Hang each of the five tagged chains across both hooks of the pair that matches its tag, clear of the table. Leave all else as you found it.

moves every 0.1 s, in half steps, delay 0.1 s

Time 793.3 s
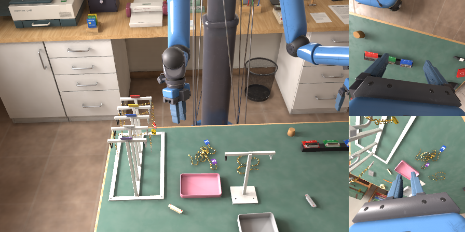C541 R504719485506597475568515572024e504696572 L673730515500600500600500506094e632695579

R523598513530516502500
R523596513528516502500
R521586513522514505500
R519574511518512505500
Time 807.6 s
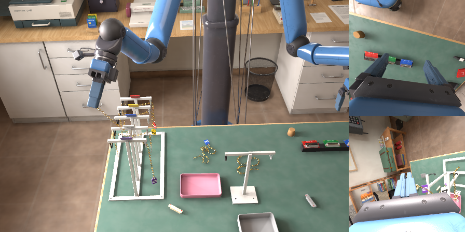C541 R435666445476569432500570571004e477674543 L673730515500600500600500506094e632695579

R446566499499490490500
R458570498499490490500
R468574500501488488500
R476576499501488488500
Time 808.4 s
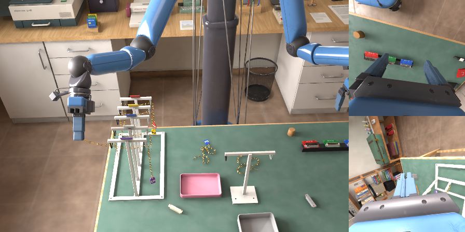C541 R422700444501571430499570571004e468674549 L673730515500600500600500506094e632695579

R504566502500492492500
R510562499500492492500
R514558499500494494500
R516558501500494494500
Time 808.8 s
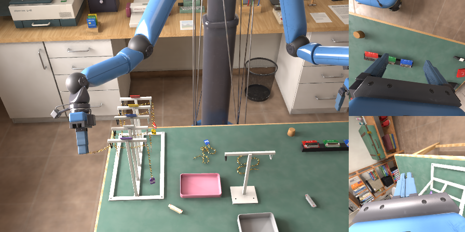C541 R424714444509570430500571571004e466674549 L673730515500600500600500506094e632695579

R518558501500494494500
R518556499500496496500
R520554499502496496500
R518552501502494496500
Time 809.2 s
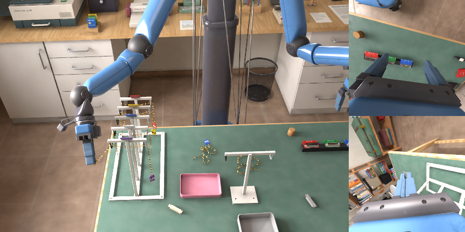C541 R428727444515570430500571571004e466673548 L673730515500600500600500506094e632695579

R514540501500496496500
R510528501
R504512502
R502502502
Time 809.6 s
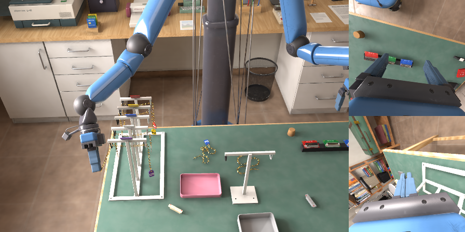C541 R430734444517570430500571571004e466671547 L673730515500600500600500506094e632695579

hold
R500500500
hold
hold
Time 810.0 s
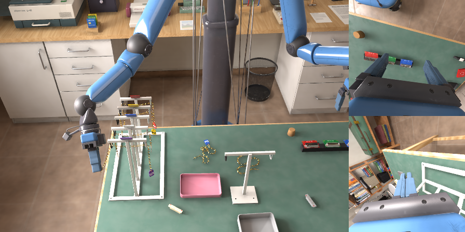C541 R430734444517570431500571571004e466671547 L673730515500600500600500506094e632695579

hold
hold
hold
hold
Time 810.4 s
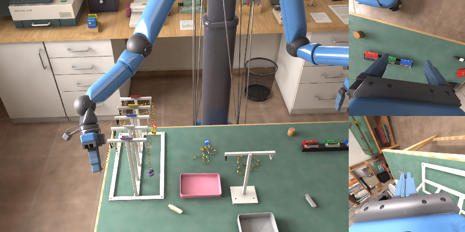C541 R430734444517570431500571571004e466671547 L673730515500600500600500506094e632695579

R500500500500498500519
hold
hold
hold
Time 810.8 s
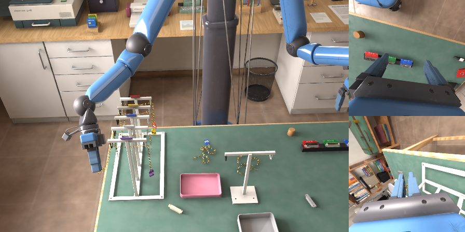C541 R430734444518570431499571571023e465670547 L673730515500600500600500506094e632695579

hold
hold
hold
R482494505
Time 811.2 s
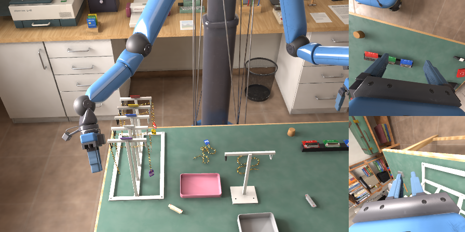C541 R430734444518570431499571571023e465670547 L673730515500600500600500506094e632695579

R465488510
R457470513502500502500
R463450514504498502500
R485426513508496504500
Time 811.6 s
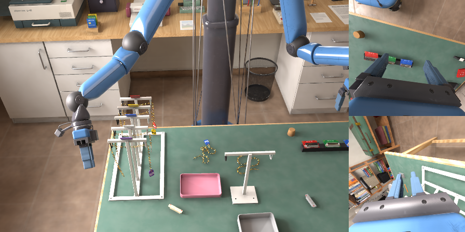C541 R422727447518571432498570572023e461668547 L673730515500600500600500506094e632695579

R507408512512496505500
R519400509512494507500
R520396507512494507500
R520398507512494505500
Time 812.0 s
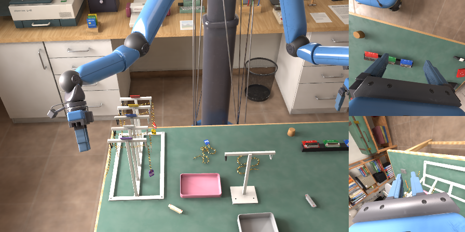C541 R424706449516578439492562578023e464670547 L673730515500600500600500506094e632695579

R519398509512494505500
R523400511512494507500
R533404512510494507500
R555422519509494510500
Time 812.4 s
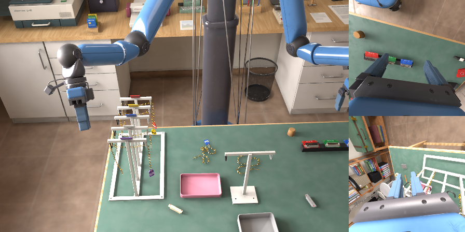C541 R430684451514583447486555582023e464666543 L673730515500600500600500506094e632695579

R578446528507494510500
R592474533503496510500
R598492532497496510500
R600500532493496510500
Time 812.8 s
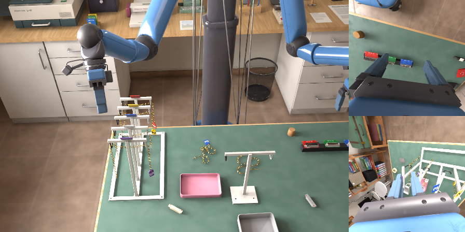C541 R448677458508585448479553582023e474674545 L673730515500600500600500506094e632695579

R600500532491496511500
R600500532489496511500
R600498532486496509500
R602498532486494507500
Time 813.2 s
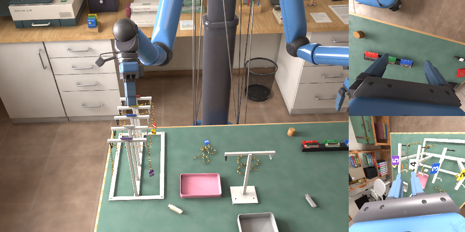C541 R470676465502580441473558577023e488685553 L673730515500600500600500506094e632695579

R602502532490494505500
R596518533496494502500
R588538531504494502500
R572564528514494503500
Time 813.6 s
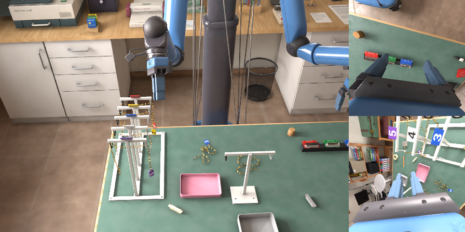C541 R491680472503579438468559574023e499692563 L673730515500600500600500506094e632695579

R553586523524492503500
R539598520530492502500
R533602520532494502500
R531602520534494504500
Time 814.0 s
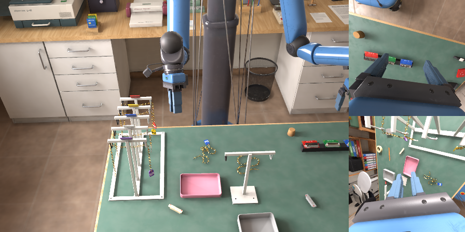C541 R501701477503590456462542583023e504695568 L673730515500600500600500506094e632695579

R533602520534494504500
R533600520534494504500
R531600520532494502500
R531598520530494502500
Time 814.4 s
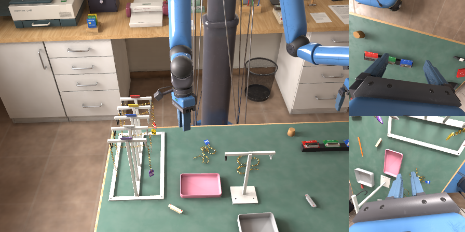C541 R509724481502598481457518589023e506694567 L673730515500600500600500506094e632695579

R531596518526494504500
R529588516522494503500
R525576515518494503500
R519556511512496501500
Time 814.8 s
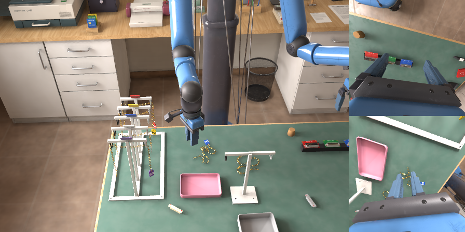C541 R515746485500600501453499588023e509693564 L673730515500600500600500506094e632695579

R512536507508498502500
R506518504
hold
hold
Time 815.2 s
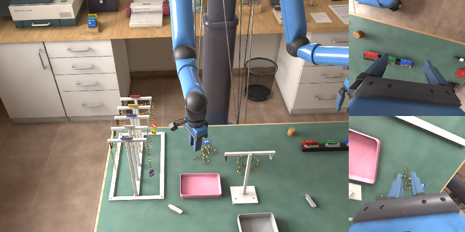C541 R517750486499600504452497588023e510693563 L673730515500600500600500506094e632695579

hold
R500516500498498498500
R500534500496496498500
R500544500496498498500
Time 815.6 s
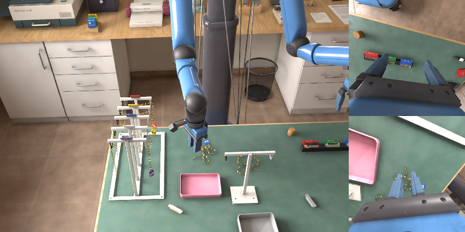C541 R517754486500600502451498587023e509693564 L673730515500600500600500506094e632695579

R500544498496498498500
R500538498
R500532500
R500528500
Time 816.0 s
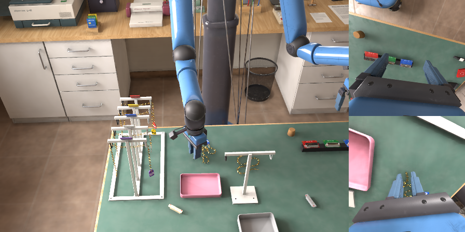C541 R517763486501600501450500587023e509693564 L673730515500600500600500506094e632695579

R500524500
R500512500
hold
hold
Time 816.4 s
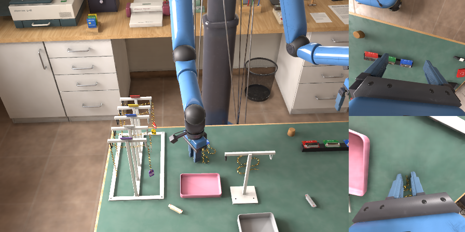C541 R517766485501600500450500587023e509693564 L673730515500600500600500506094e632695579

R500500502500500500476
hold
R500500500
hold
hold
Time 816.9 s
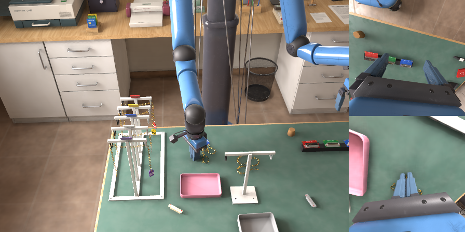C541 R517766486501600500450500587004e509693564 L673730515500600500600500506094e632695579

hold
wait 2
R498490500
R498478502
R498464502498502502500
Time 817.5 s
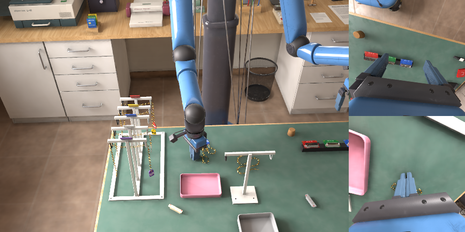C541 R516763486501600500450500587004e509693564 L673730515500600500600500506094e632695579

R500452502494506504500
R502444504492508506500
R502436504490510507500
R502426502488510507500
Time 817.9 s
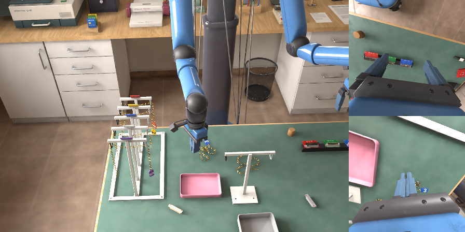C541 R517749486496600493456504590004e510695569 L673730515500600500600500506094e632695579

R504416502484510507500
R504406502478514509500
R504400504475516509500
R504394502472516508500
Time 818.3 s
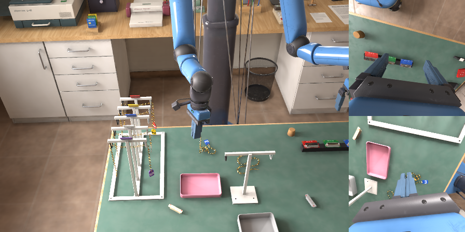C541 R518730487489597479464516592004e511697574 L673730515500600500600500506094e632695579

R504392502470516508500
R504390502468516508500
R506390502466516506500
R506390502464516504500
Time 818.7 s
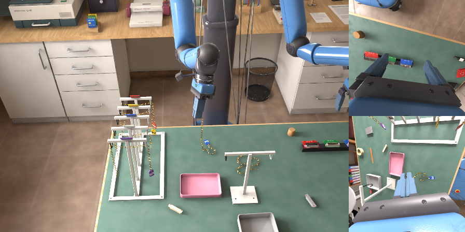C541 R519706487480588458474537589004e513698576 L673730515500600500600500506094e632695579

R506390502464516504500
R504388502464514504500
R498388500466514502500
R482398497470516502500
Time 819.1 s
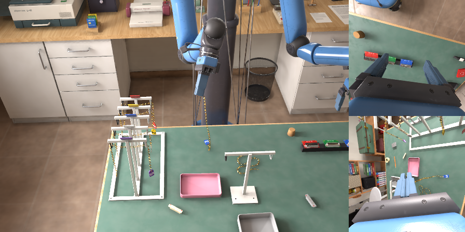C541 R519681488472574438482559579004e516697574 L673730515500600500600500506094e632695579

R464412496474518505500
R452430495478516505500
R444444493482516505500
R437448492484516503500
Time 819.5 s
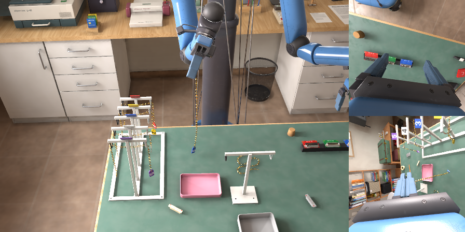C541 R509665487462562431489571569004e517695569 L673730515500600500600500506094e632695579

R433452492486516503500
R427466492488516503500
R425480490492514502500
R433490492496512504500
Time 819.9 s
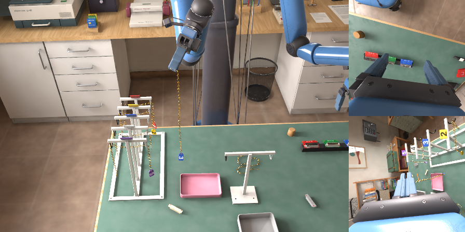C541 R493657485453555431496577564004e513693565 L673730515500600500600500506094e632695579

R444496493498510504500
R454498493498508502500
R462498494498506500500
R472498498498504500500
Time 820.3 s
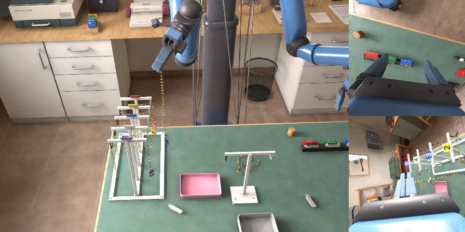C541 R482657483448553434499577563004e509693564 L673730515500600500600500506094e632695579

R482498499500504500500
R492500498500502500500
hold
hold
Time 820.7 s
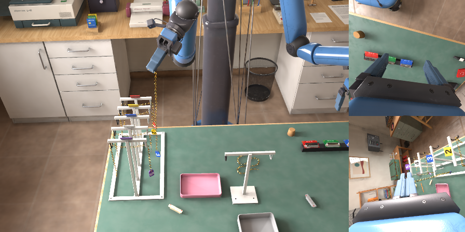C541 R480657483447553434500578563004e508693564 L673730515500600500600500506094e632695579

hold
hold
hold
hold
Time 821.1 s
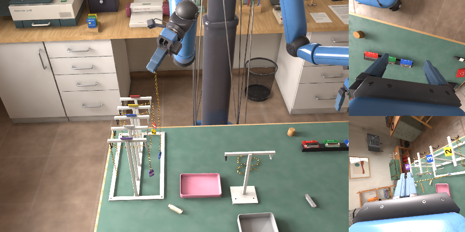C541 R480657483447553434500578563004e508693564 L673730515500600500600500506094e632695579

hold
hold
hold
hold
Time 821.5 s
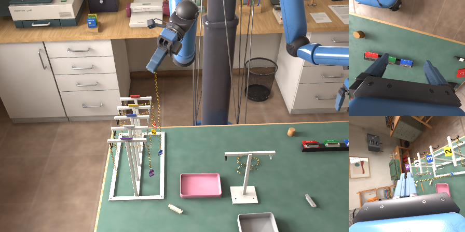C541 R480657483447553434500578563004e508693564 L673730515500600500600500506094e632695579

hold
hold
hold
hold
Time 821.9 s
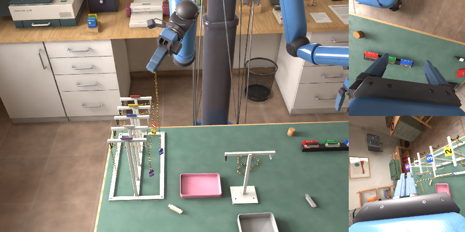C541 R480657483447553434500578563004e508693564 L673730515500600500600500506094e632695579

hold
hold
hold
hold
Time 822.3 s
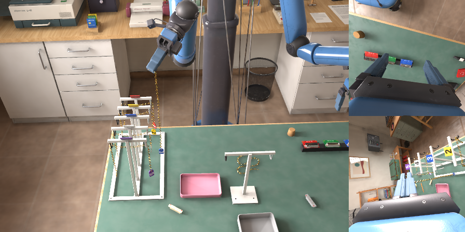C541 R480657483447553434500578563004e508693564 L673730515500600500600500506094e632695579

hold
hold
hold
hold
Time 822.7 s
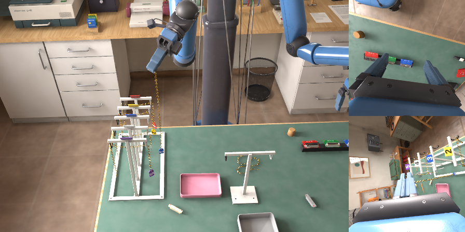C541 R480657483447553434500578563004e508693564 L673730515500600500600500506094e632695579

hold
hold
hold
hold
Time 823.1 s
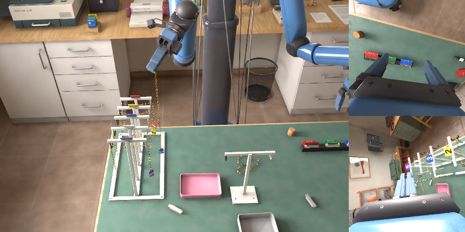C541 R480657483447553434500578563004e508693564 L673730515500600500600500506094e632695579

hold
hold
hold
hold
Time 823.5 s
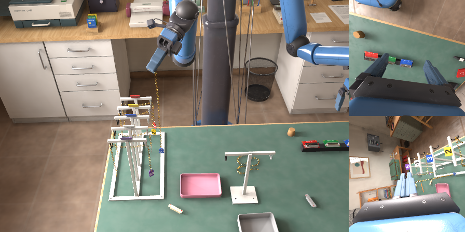C541 R480657483447553434500578563004e508693564 L673730515500600500600500506094e632695579

hold
R498498500
R486500501
R472502502
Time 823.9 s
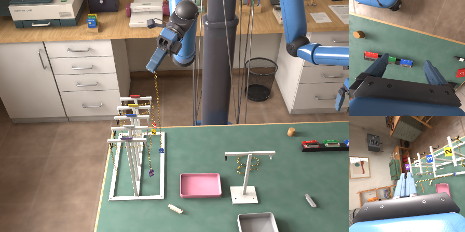C541 R478657483447553434500578563004e508693564 L673730515500600500600500506094e632695579

R456504501
R442506501500500502500
R434508500
R432512500502500498500
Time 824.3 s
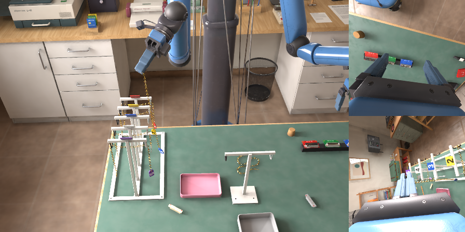C541 R465658483446553434499577563004e502694565 L673730515500600500600500506094e632695579

R432520500504496496500
R432528498506494496500
R430538498508492494500
R426546498512490491500
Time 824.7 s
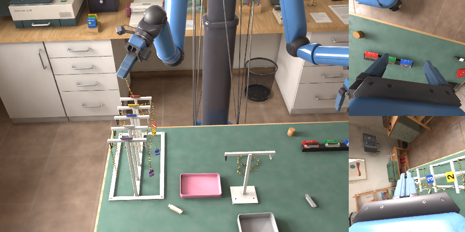C541 R449666482453559435500574568004e495694567 L673730515500600500600500506094e632695579

R426552498513490489500
R430556496511488487500
R438562496511486485500
R444566497513484483500
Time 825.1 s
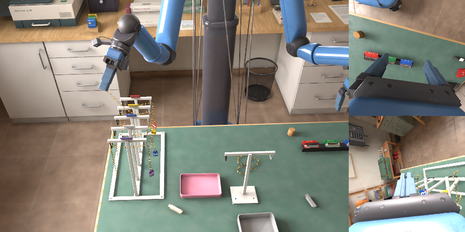C541 R436677481464569437500568573004e486693568 L673730515500600500600500506094e632695579

R454570499513482479500
R464574498513482477500
R472576498513482475500
R480578497512480473500
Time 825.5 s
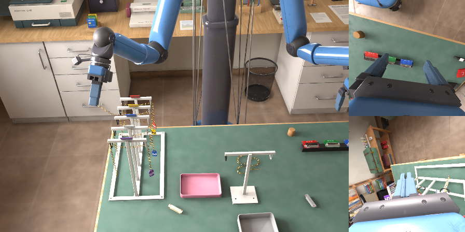C541 R427694481486579441500560580004e478690568 L673730515500600500600500506094e632695579

R488580497510480473500
R494580498509482475500
R500572498505484478500
R506564500505486482500
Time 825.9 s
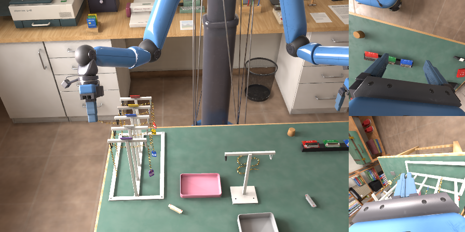C541 R426714480513583446500555584004e472687567 L673730515500600500600500506094e632695579

R512560501505488484500
R516560501505490486500
R518558499503492488500
R520556499503494488500
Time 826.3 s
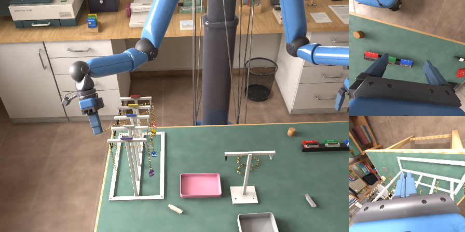C541 R429725480525583450499552585004e470686566 L673730515500600500600500506094e632695579

R522554501503494490500
R522550501503494490500
R516540501502496492500
R510528501502496494500
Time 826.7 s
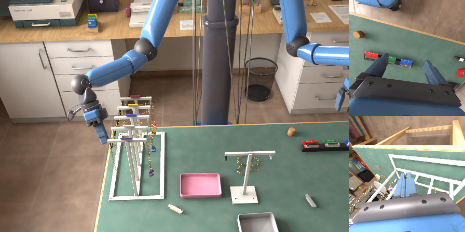C541 R433736480533581452499551586004e470685565 L673730515500600500600500506094e632695579

R506514502
hold
hold
hold
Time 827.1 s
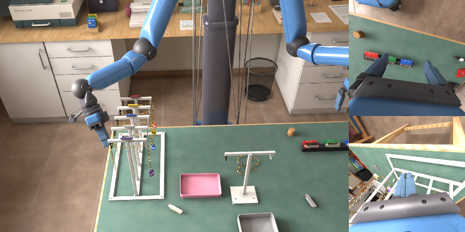C541 R434738480535581454499550587004e469685564 L673730515500600500600500506094e632695579

hold
hold
hold
hold
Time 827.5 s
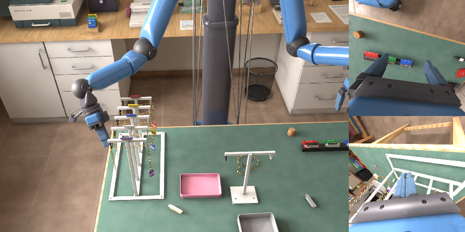C541 R434738480535581454499550587004e469685564 L673730515500600500600500506094e632695579

hold
hold
hold
hold
